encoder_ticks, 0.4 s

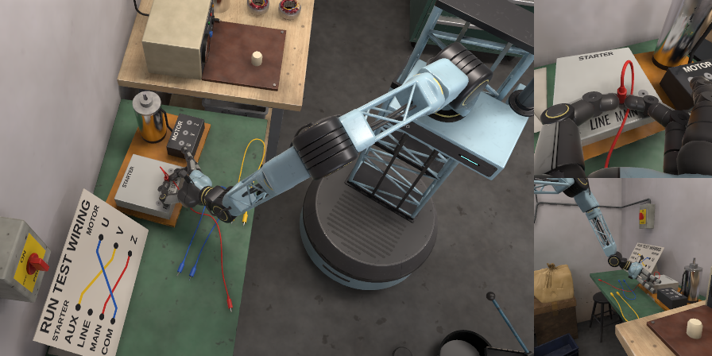R joints 19 73 -20 93 -104 39 -100, 596 -611 85, -3 -88 -48, -100 3 0, 7, tips 0 -18 157, 30 108 169, 0 12 159, -30 109 169. Torso joints 679. Base. Camera 1131 -17 1690, -40 -19 -90, -53 84 6
2260,2877,1818,3109,870,2487,906,7,0,-18,157,30,108,169,0,12,159,-30,109,169,679,0,0,2048

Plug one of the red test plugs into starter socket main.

2239,2851,1822,3140,881,2490,907,27,0,-25,157,30,125,157,0,26,160,-30,124,157,680,0,0,2048
